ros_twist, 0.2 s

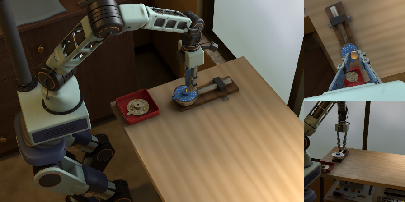R 499 -85 930, 1 -1 -100, 2 -100 1, 28. Camera -55 -1313 2273, 21 65 -73, 94 -34 -4

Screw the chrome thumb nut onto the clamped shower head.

twist: {linear: {x: -0.031, y: 0.088, z: -0.040}, angular: {x: -0.01, y: 0.02, z: 0.74}}
gripper: {position: 0.018}
